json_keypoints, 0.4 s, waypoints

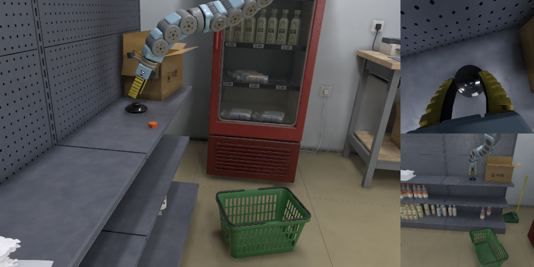R 433 -514 826, 10 -41 -91, -97 -24 0, 49. Base. Camera 1520 164 1168, -87 -31 -37, -35 94 4
{"arm": {"points": [420.7, -464.5, 934.7, 466.5, -505.6, 826.1, 399.9, -522.4, 826.0]}, "base": [0.0, 0.0, 0.000]}

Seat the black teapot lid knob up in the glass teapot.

{"arm": {"points": [422.4, -465.9, 894.9, 467.8, -507.2, 786.3, 401.9, -523.7, 786.3]}, "base": [0.0, -0.1, 0.000]}
